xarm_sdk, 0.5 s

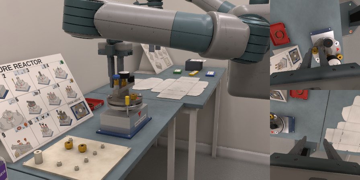R 474 -133 268, 0 0 -100, 0 -100 0, 70. L 537 129 153, 0 0 -100, -100 8 0, 24. Base. Camera 42 1028 414, 40 -88 -27, -91 -41 -2
right.set_servo_cartesian([473.6, -133.0, 268.2, 179.9, -0.1, 0.1])
right.set_gripper_position(468)
left.set_servo_cartesian([536.7, 128.5, 153.4, 179.9, 0.0, -94.5])
left.set_gripper_position(162)
base.move(0.0, 0.0, 0.0)

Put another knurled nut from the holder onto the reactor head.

right.set_servo_cartesian([473.4, -133.0, 268.3, 179.8, -0.1, 0.1])
left.set_servo_cartesian([537.0, 129.5, 143.2, 179.9, 0.0, -94.5])
left.set_gripper_position(0)
